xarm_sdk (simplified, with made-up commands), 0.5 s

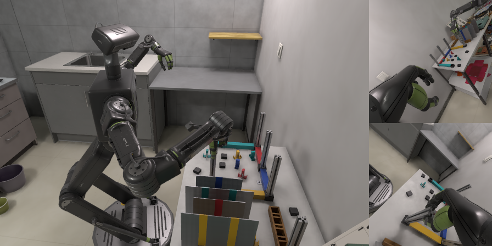R 404 -291 214, 2 -3 -100, 25 97 -2, 16, tips 16 29 124, 23 60 125, 7 60 125, -10 43 56, -22 41 51. L 283 477 336, 22 -27 -94, -60 72 -35, 36, tips 15 -21 124, 24 -73 125, 6 -73 126, -10 -41 66, -22 -39 60. Base. Camera 182 -1022 793, 12 86 -50, 99 -14 0
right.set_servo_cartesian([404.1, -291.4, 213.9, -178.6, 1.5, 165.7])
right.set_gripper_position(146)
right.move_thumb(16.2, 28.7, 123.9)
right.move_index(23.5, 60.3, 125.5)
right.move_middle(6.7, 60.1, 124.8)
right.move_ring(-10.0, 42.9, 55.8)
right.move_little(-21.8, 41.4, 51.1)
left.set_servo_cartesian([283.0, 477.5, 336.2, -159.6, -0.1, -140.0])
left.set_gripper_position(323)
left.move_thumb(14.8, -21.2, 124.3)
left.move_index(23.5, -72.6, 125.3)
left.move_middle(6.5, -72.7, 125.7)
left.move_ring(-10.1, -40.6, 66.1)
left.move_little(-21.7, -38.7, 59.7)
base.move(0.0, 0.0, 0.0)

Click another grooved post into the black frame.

right.set_servo_cartesian([402.9, -292.7, 193.4, -178.3, 1.1, 165.8])
right.set_gripper_position(14)
right.move_thumb(17.1, 50.7, 116.8)
right.move_index(21.6, 48.7, 121.4)
right.move_middle(6.3, 51.5, 121.0)
right.move_ring(-10.1, 43.2, 55.6)
right.move_little(-21.1, 40.7, 52.0)
left.set_servo_cartesian([282.4, 477.2, 336.3, -159.6, -0.1, -140.0])
left.set_gripper_position(322)
left.move_thumb(14.6, -21.3, 124.3)
left.move_index(23.5, -72.7, 125.3)
left.move_ring(-10.2, -40.9, 65.7)
left.move_little(-21.4, -38.6, 59.7)
